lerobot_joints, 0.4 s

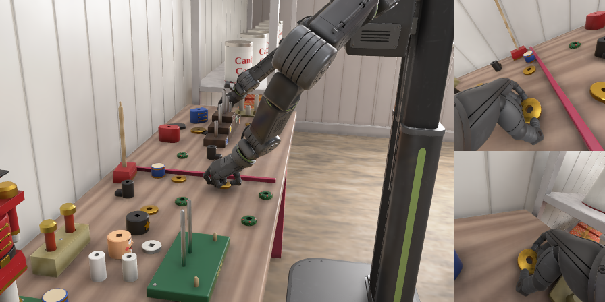R joints 44 52 -85 56 15 -26 132, 563 -484 4, 38 21 -90, 49 -87 0, 24, tips 13 14 90, 13 64 91, 5 38 54, -8 35 48, -18 34 44. L joints 53 59 -115 104 -17 -37 135, 408 232 5, 5 -33 -94, -99 -17 0, 24, tips 14 -14 91, 13 -64 91, 6 -38 54, -9 -35 48, -18 -34 44. Torso joints 765. Base. Camera 196 1318 507, 17 -92 -34, -98 -19 1
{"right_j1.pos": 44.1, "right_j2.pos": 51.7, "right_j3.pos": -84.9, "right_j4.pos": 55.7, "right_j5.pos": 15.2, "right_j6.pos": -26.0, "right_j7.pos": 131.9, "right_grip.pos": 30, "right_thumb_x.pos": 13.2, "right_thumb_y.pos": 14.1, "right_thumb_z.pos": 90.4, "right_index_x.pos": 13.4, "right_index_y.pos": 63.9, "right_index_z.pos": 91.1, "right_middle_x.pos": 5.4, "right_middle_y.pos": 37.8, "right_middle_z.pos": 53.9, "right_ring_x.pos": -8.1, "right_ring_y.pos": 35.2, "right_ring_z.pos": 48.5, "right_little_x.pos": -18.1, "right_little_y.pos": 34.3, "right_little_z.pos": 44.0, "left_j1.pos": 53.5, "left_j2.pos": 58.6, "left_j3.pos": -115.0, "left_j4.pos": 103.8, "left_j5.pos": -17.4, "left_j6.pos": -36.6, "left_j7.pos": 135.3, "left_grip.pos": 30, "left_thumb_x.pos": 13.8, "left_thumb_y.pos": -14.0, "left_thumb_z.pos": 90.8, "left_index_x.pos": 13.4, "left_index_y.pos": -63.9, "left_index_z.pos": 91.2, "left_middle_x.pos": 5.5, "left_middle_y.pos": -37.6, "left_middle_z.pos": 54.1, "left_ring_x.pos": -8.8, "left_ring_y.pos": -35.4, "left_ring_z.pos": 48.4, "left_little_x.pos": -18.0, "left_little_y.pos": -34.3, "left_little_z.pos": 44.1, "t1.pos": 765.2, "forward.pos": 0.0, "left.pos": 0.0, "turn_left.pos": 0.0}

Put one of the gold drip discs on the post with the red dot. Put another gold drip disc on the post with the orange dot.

{"right_j1.pos": 45.1, "right_j2.pos": 53.1, "right_j3.pos": -85.4, "right_j4.pos": 58.0, "right_j5.pos": 17.0, "right_j6.pos": -27.4, "right_j7.pos": 130.2, "right_grip.pos": 12, "right_thumb_x.pos": 13.2, "right_thumb_y.pos": 16.5, "right_thumb_z.pos": 89.8, "right_index_x.pos": 13.3, "right_index_y.pos": 59.9, "right_index_z.pos": 90.2, "right_middle_x.pos": 5.4, "right_middle_y.pos": 37.8, "right_middle_z.pos": 53.8, "right_ring_x.pos": -8.2, "right_ring_y.pos": 35.3, "right_ring_z.pos": 48.3, "right_little_x.pos": -17.4, "right_little_y.pos": 34.2, "right_little_z.pos": 44.5, "left_j1.pos": 53.5, "left_j2.pos": 58.6, "left_j3.pos": -115.0, "left_j4.pos": 103.8, "left_j5.pos": -17.4, "left_j6.pos": -36.6, "left_j7.pos": 135.3, "left_grip.pos": 11, "left_thumb_x.pos": 13.3, "left_thumb_y.pos": -17.3, "left_thumb_z.pos": 90.2, "left_index_x.pos": 14.3, "left_index_y.pos": -59.9, "left_index_z.pos": 90.8, "left_middle_x.pos": 5.5, "left_middle_y.pos": -37.6, "left_middle_z.pos": 54.0, "left_ring_x.pos": -8.9, "left_ring_y.pos": -35.5, "left_ring_z.pos": 48.1, "left_little_x.pos": -17.7, "left_little_y.pos": -34.4, "left_little_z.pos": 44.2, "t1.pos": 765.1, "forward.pos": 0.0, "left.pos": 0.0, "turn_left.pos": 0.0}
